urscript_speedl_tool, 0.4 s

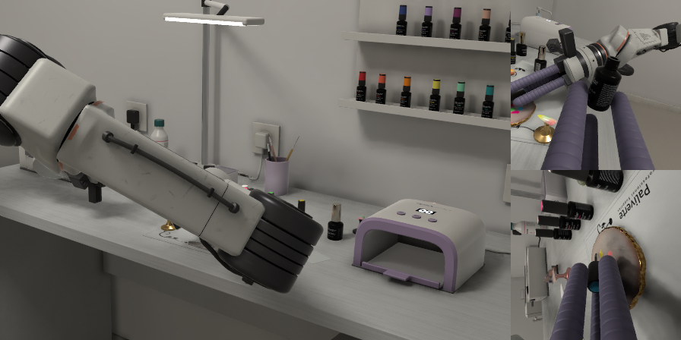R -87 471 1421, -7 42 90, 88 45 -14, 14. L -239 386 1384, 81 0 -58, -50 -50 -71, 27. Camera 501, 1 26 97, 100 -3 0

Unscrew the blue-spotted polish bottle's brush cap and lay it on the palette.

speedl(in_tool([-0.001, -0.004, 0.003, 0.00, 0.00, 0.00]), a=5) # right
rq_move(254) # right
speedl(in_tool([0.000, 0.000, 0.000, 0.00, 0.00, 0.00]), a=5) # left
rq_move(255) # left
